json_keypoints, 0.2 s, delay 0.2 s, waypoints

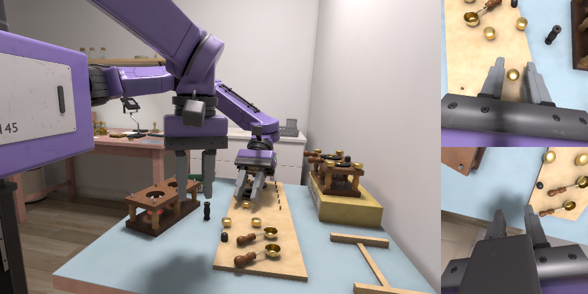R 448 -46 113, 0 0 -100, 92 39 0, 31. L 532 125 38, -21 -72 -66, -94 35 -7, 31. Base. Camera 535 -414 263, -12 97 -20, 99 13 2
{"right": {"points": [448.4, -46.0, 233.2, 424.8, -56.4, 113.3, 471.8, -36.6, 113.1]}, "left": {"points": [557.8, 210.7, 118.0, 508.2, 133.6, 36.5, 556.1, 115.9, 40.2]}, "base": [0.0, 0.0, 0.000]}

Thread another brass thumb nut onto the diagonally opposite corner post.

{"right": {"points": [448.6, -45.9, 233.2, 424.6, -55.9, 113.3, 471.8, -36.5, 113.1]}, "left": {"points": [549.9, 185.6, 154.2, 510.5, 137.7, 48.4, 553.9, 111.7, 56.3]}, "base": [0.0, 0.0, -0.001]}
